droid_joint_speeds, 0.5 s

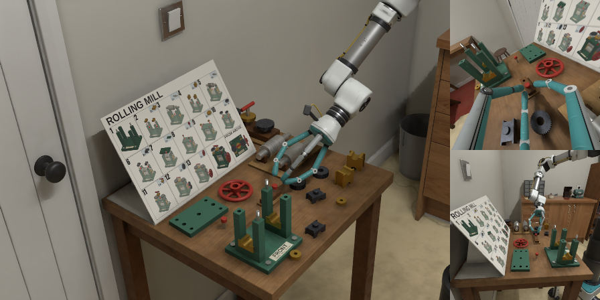R joints 67 65 -116 97 -143 -14 -11, 482 -172 56, 51 68 -53, 24 -70 -67, 18, tips 0 -9 200, 25 15 200, -8 4 199. Torso joints 532. Base. Camera 198 1083 972, 28 -79 -54, -95 -30 -6

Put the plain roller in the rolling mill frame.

[0.76, -0.03, -0.58, 0.28, 0.75, 0.91, 1.04, 0.90, 0.000, 0.000, 0.000, 0.000, 0.000, 0.000, 0.000, 0.000, 0.000, 0.000, 0.000, 0.000, 0.000]
